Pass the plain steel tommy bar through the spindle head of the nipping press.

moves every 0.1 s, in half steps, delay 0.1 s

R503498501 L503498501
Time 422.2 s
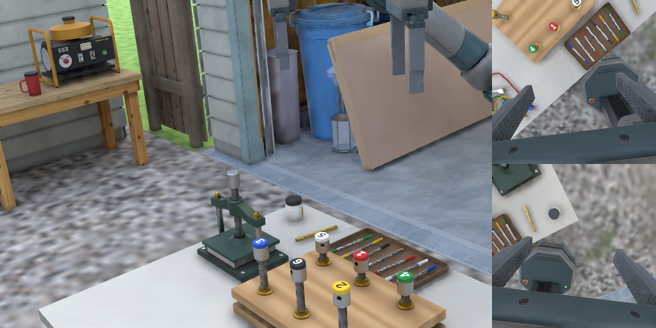C521 R514599679500600500498500600128e588562707 L568588564500600500498500600128e636551522

hold
R503494503
R503488503e495494498 L503500501e495494498
R503480503e495486498 Le495488493
R503474503e496476500 Le495482489
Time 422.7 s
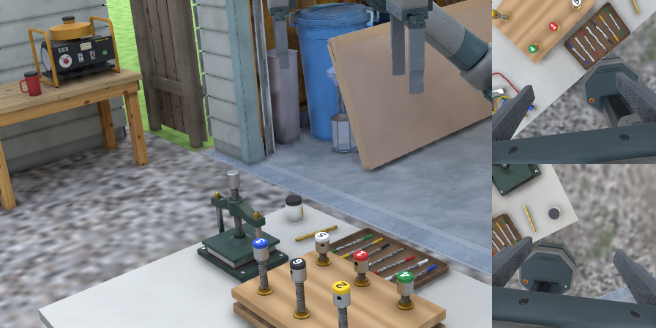C521 R514598679500600500498500600128e588561707 L568588564500600500498500600128e636550522

R504470500e495474498 L503500503e495478489
R503464501e496470495 Le495476487
R503460501e496464495 Le494472485
R503454503e496460495 Le493470483
R503450503e494456496 Le493468483
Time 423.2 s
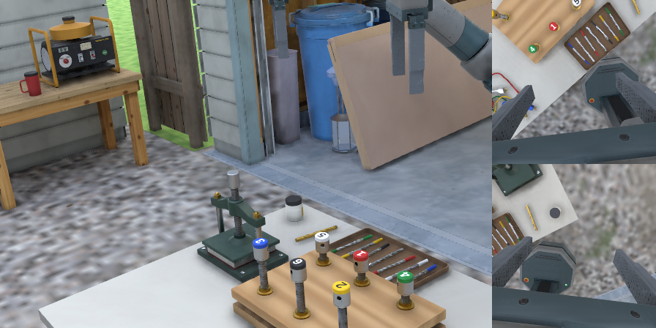C521 R514590678500600500498500600128e588553707 L568588564500600500498500600128e636545518

R503446503e494454496 Le493466483
R503446501e494452496 Le493464483
R503444501e493452494 Le492464482
R503444501e493452494 Le491462484
R503442503e495452493 Le491462484
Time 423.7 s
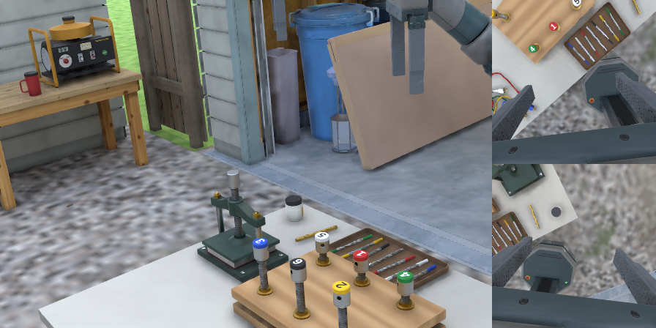C521 R514579678500600500498500600128e588542707 L568588564500600500498500600128e636537514

R503444503e496452495 Le489464485
R503446503e496452495 Le489464485
R503448503e495452498 Le488464487
R503452503e495454498 Le489464489
R503454503e495460498 Le489468489
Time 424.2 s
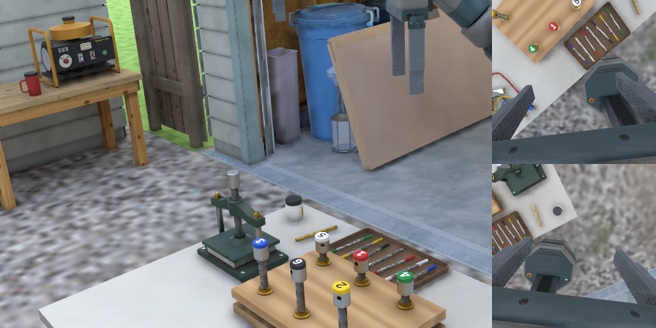C521 R514567679500600500498500600128e588531707 L568588564500600500498500600128e635529511

R503460503e494466496 L503496503e490472491
R503464503e493472494 Le491476493
R503470501e495478493 Le490480496
R503476501e495484493 L501496502
R504484500e495490493
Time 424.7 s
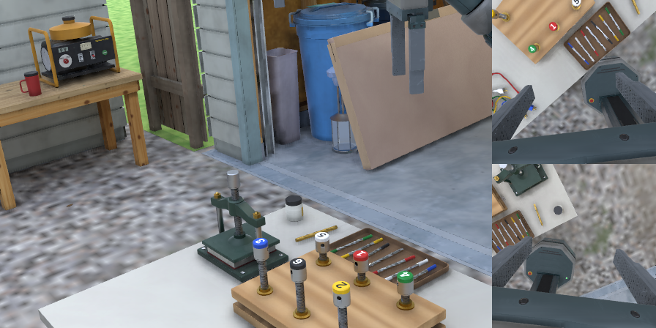C521 R514560678500600500498500600128e588523708 L569588564500600500498500600128e634524509

R505490502
hold
hold
hold
L502512514500494500491e483508501
L500528526501486502481e469518498
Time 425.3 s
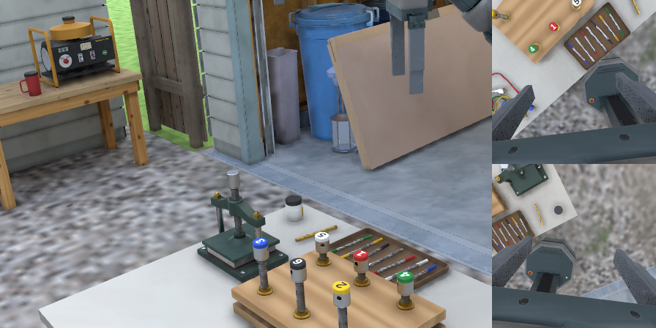C521 R514559678500600500498500600128e588522708 L568588564500600500498500600128e634524509

L500554541500476500500e451532496
L498570553500470500491e438542495
L498590559500468500500e424550499
L496600564501468502491e426542509
L497608562501468502500e433528521
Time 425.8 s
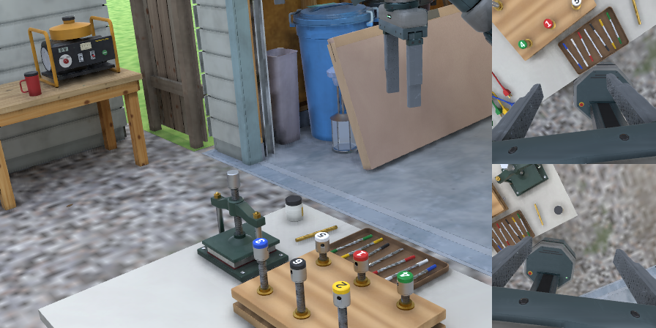C521 R514559678500600500498500600128e588522708 L568602573500600499479501598091e621531509

L498610559503470501490e438518532
L499612555502472499500e432530528
R503498503 L500614552502474499491e424544525
L498616548500476500500
L499618544501478502491
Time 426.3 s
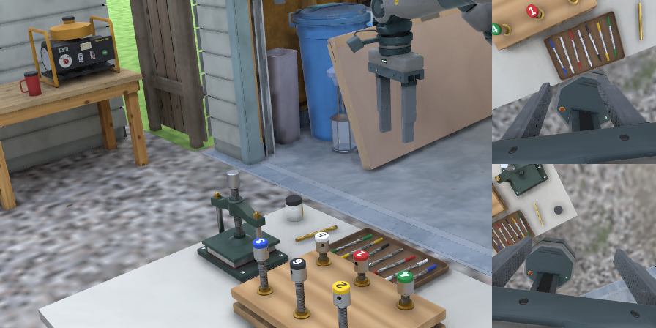C521 R514559679500600500498500600128e588522708 L567626585500600499459501591072e606538515

L499618539501482502500e426566524
L502620536503484501490
R505498502 L501620530503486501500
L500622526503486501491e435576525
L500622522501488502500e437580526
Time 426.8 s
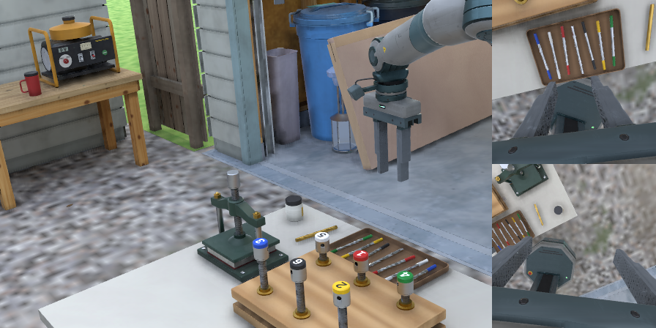C521 R514559678500600500498500600128e588522707 L566652592500600500447500585044e592551520

L501622519500490500500e440596518
L502612514500492500500e451604507
L501598508
L502576504501496502500
L502554504
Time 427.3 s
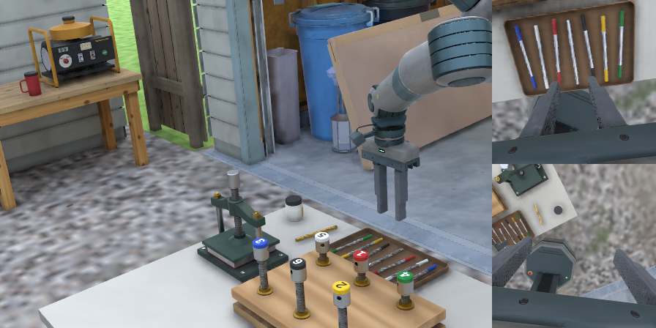C521 R513559679500600500498500600128e588522708 L566675595501600500442501581044e583567523

L503530503
hold
hold
hold
hold
hold
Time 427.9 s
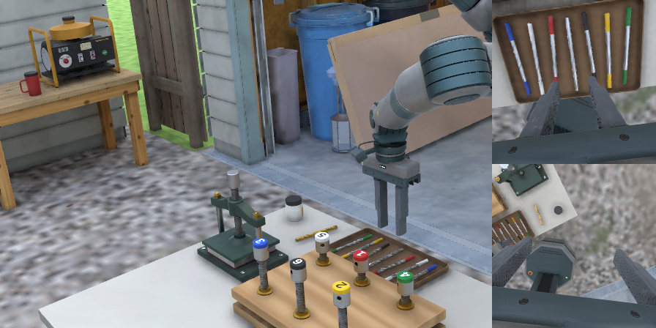C521 R514559679500600500498500600128e588522708 L566682596500600500441500581044e581572523

hold
L503496501
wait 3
L502512504500500500479
L502528504
L502548504500502500500e486548508
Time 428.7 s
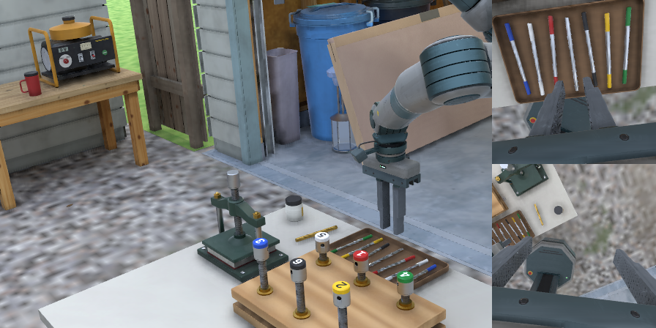C521 R514559679500600500498500600128e588522708 L566684596500600500441500581023e580574524

L502558504e488568496
L501558502
L500552500
L503542501
L503532501
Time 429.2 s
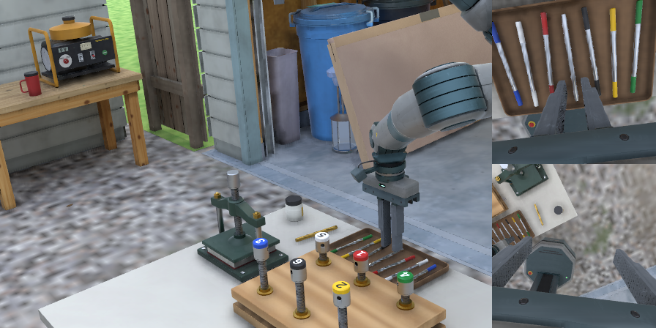C521 R514559678500600500498500600128e588522708 L566695596500600500442500581023e578585524

L503522501
L501514502
hold
hold
hold
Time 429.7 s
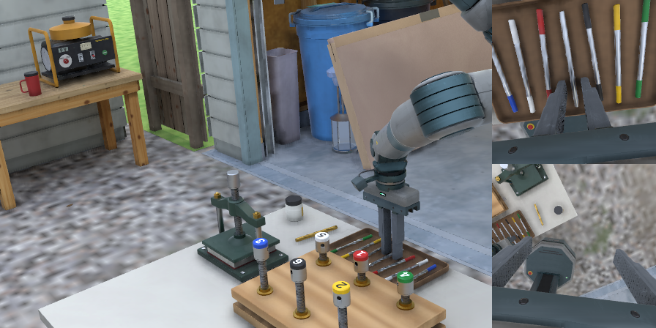C521 R514559679500600500498500600128e588522708 L566699596500600500442500581023e578588524

L502498499500500500477
hold
hold
L503498501
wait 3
L503484501
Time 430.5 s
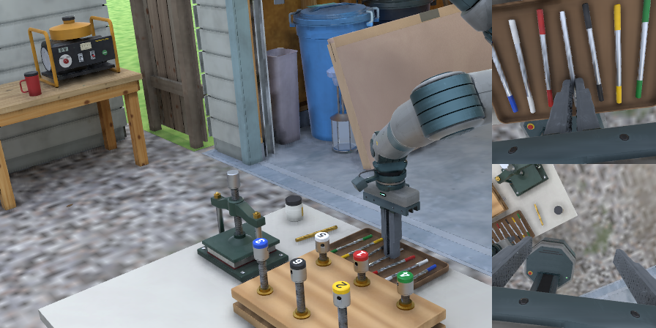C521 R514559679500600500498500600128e588522708 L566699596500600500442500581007e578588524

L503468501
L500444500
L498424501
L492402501e516432496
L484388502500498500500
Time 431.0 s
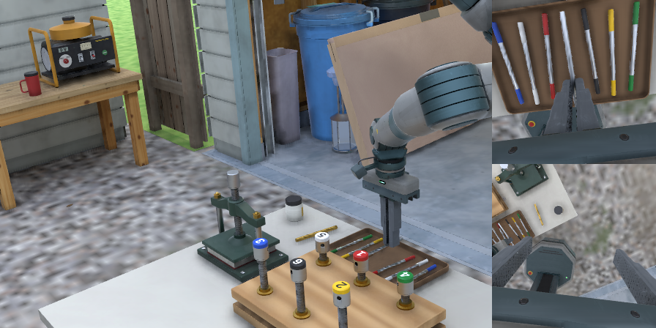C521 R514559679500600500498500600128e588522708 L565687596500600500442500581007e580580522

L471382503500496500500
L460382503
L447388502498496501500
L436394503498494501500
L426402504500492500500e502456521
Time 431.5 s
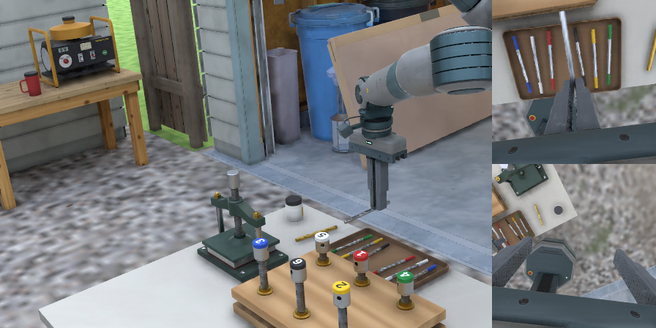C521 R514559678500600500498500600128e588522707 L556663596500600500439500580007e584566522

L418408506500492500500
L409416505500492500500
L403422505498492501500
L396432504498492501500
L396440504499492503500e474490552
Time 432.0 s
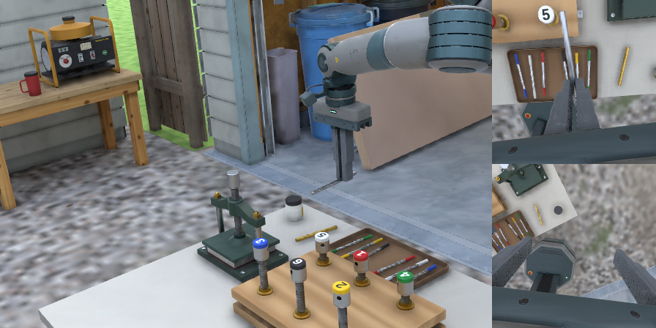C521 R514559679500600500498500600128e588522707 L536646597501600500435501576007e582560528

L402450504501492502500e474494552
L413460504501492502500
L430472503499494503500
L450482503499494503500
L470490501
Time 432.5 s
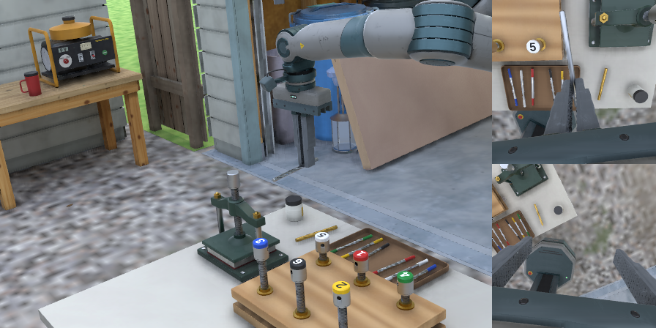C521 R514559679500600500498500600128e588522708 L518638598501600500431501572007e577559537

hold
hold
hold
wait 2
L502500504500506500500
L502502506500512500500
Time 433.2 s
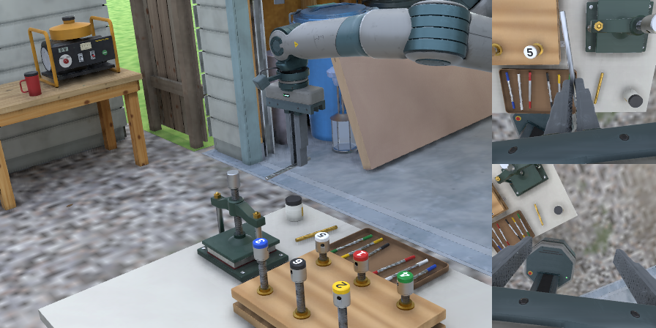C521 R514559679500600500498500600128e588522708 L516638598500600500431500572007e577560538

L502504510500518500500
L503504512500522500500
L502506514500528500500
L502508516500534500500
L502512521500538500500
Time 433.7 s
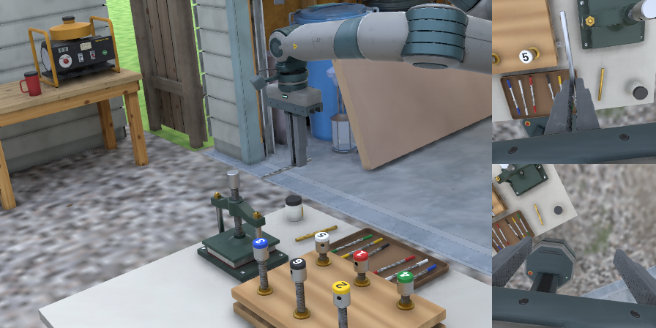C521 R514559679500600500498500600128e588522708 L516639600500600500442500581007e576561539

L503514523501540502500e486514519
L502516525501542502500e487512521
L502518525501542502500
L503520529500542500500
L501522530500540500500
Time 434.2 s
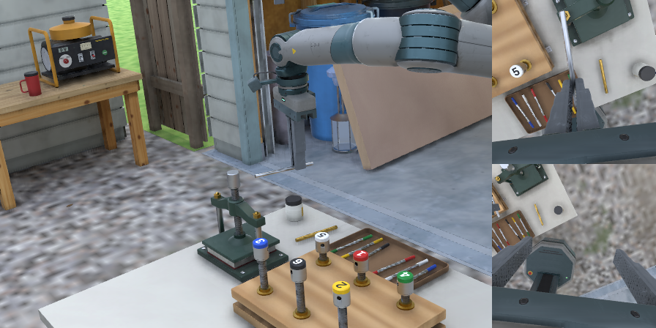C521 R514559679500600500498500600128e588522708 L516643605500600500472500596007e573564542

L499522529498536501500
L496520528498532501500
L491518525501526502500
L485516521501520502500
L479510513501514502500
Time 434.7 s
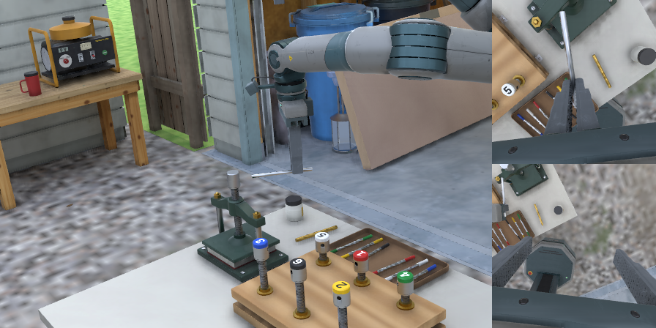C521 R514559679500600500498500600128e588522708 L514648611500600500494500600007e570568547

L479506507
L481500501
L483498501
L485496500
L487498501
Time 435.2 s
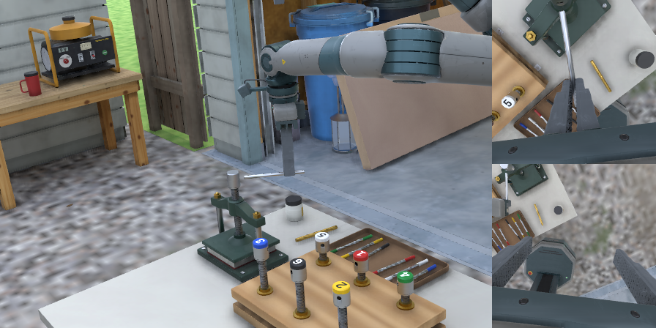C521 R514559679500600500498500600128e588522708 L510649612500600500498500600007e569570550

L489498500
L491498499
L491498499
L494498500
hold
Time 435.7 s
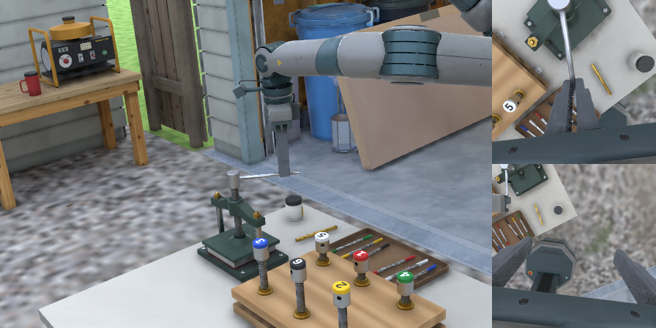C521 R514559679500600500498500600128e588522708 L507649612500600500498500600007e568571552

hold
hold
L494496500
L485496500
L471496499
L461498499e486512540
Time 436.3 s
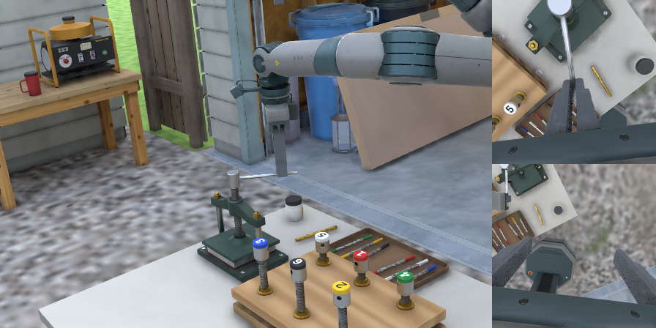C521 R514559679500600500498500600128e588522708 L505649612500600500497500600007e567572554

L452498500
L448498500
L448498500
L447498498
L452498500
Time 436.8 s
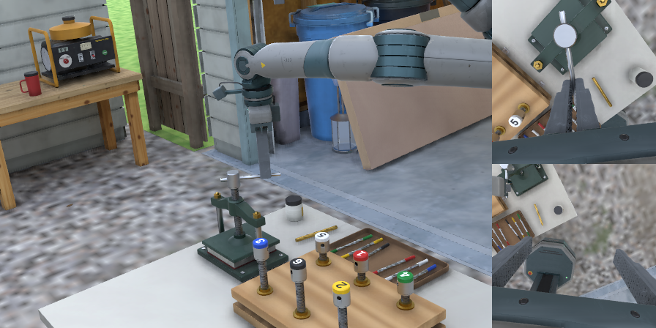C521 R514559679500600500498500600128e588522708 L495649611500600500497500600007e565576564

L461498499
L474498500
L485498500
hold
hold
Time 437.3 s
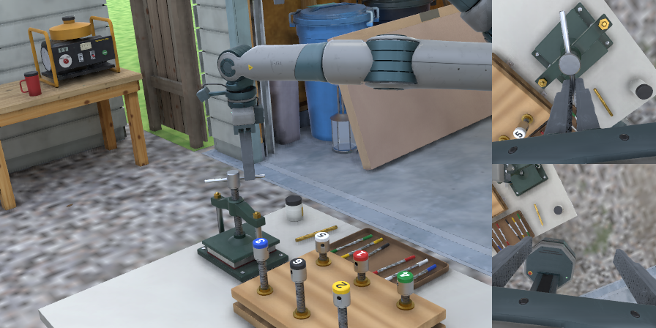C521 R514559679500600500498500600128e588522708 L487649611500600500498500600007e563579571

hold
L503498501500500500517
hold
hold
hold
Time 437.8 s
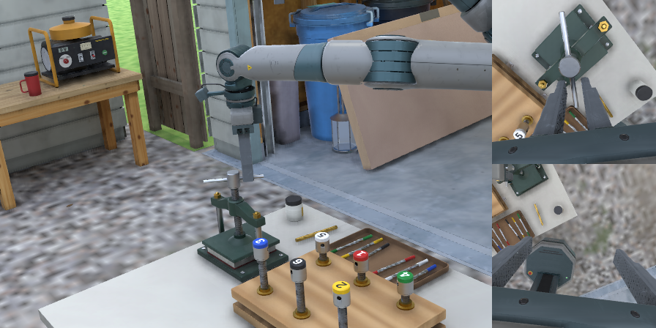C521 R514559679500600500498500600128e588522708 L487649612500600500498500600024e563579572

L504494498500500500526
L504482498
L504464498500500500535
L506440500
L511420500500500500540e506462519
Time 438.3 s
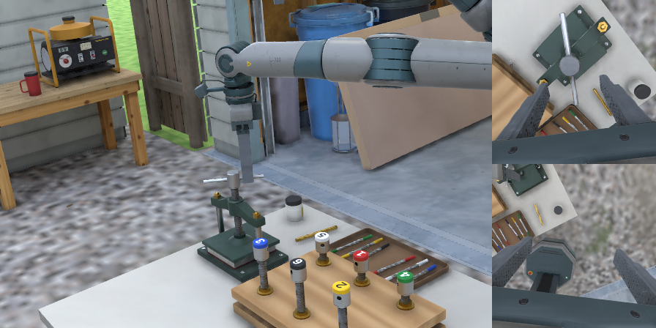C521 R513559679500600500498500600128e588522708 L487644611500600500498500600085e564576572

L515406500e509452516
L522402500500500500513
L523412499
L521430498
L514456498
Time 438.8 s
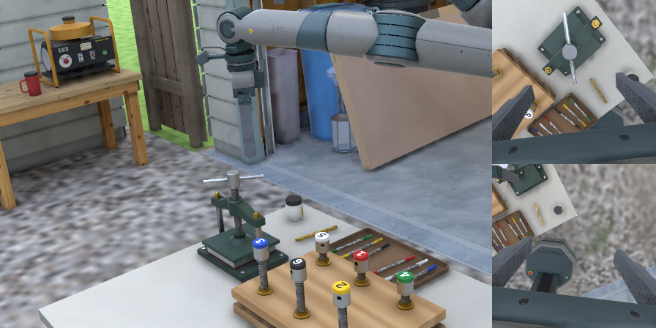C521 R514559679500600500498500600128e588522708 L490626611500600500498500600128e566566572

L511478500
hold
hold
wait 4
L506500498
hold
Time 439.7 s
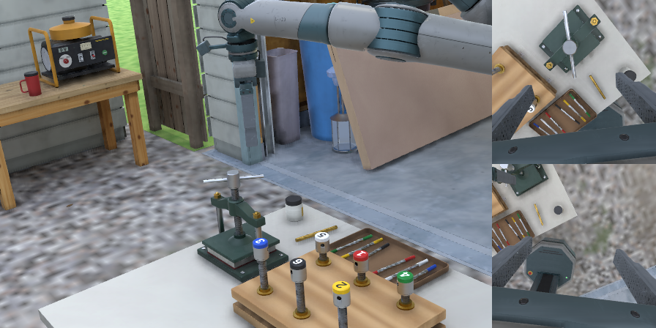C521 R514559679500600500498500600128e588522708 L491623611500600500498500600128e567564571

hold
hold
hold
hold
hold
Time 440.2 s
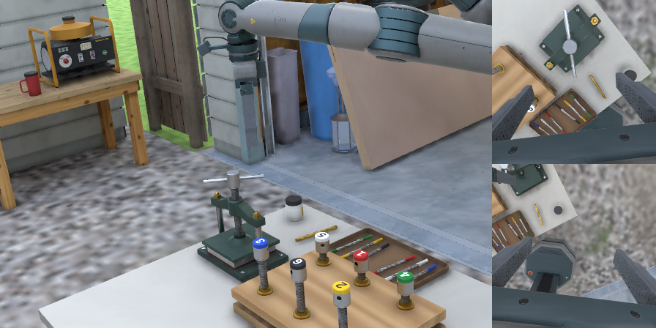C521 R514559679500600500498500600128e588522708 L491624611500600500498500600128e567564571

hold
hold
hold
hold
hold
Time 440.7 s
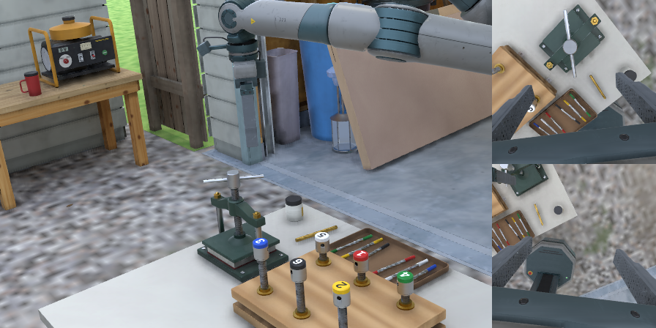C521 R514559679500600500498500600128e588522708 L491624611500600500498500600128e567564571

done
